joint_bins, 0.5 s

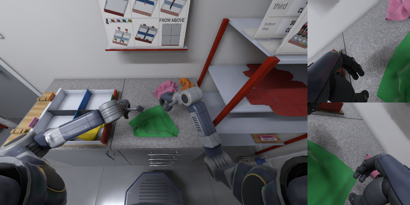R joints 21 26 -40 101 24 -81 -8, 501 -70 88, 3 3 -100, 83 56 4, 30, tips 15 24 125, 24 70 125, 6 70 125, -10 41 66, -22 39 59. L joints 53 57 -98 117 21 -84 68, 453 150 90, 3 1 -100, -100 -9 -3, 30, tips 15 -24 124, 24 -69 125, 6 -69 125, -10 -40 66, -21 -39 59. Torso joints 651. Base. Head 0 52. Camera 109 0 636, 61 0 -79, 0 -100 0

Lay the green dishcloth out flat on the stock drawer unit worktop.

95 153 131 79 101 148 181 80 128 128 128 128 128 128 128 128 128 128 128 128 128 128 128 128 128 128 128 128 128 128 79 128 128 128 128 128 128 128 128 128 128 128 128 128 128 128 128 128 128 128 128 128
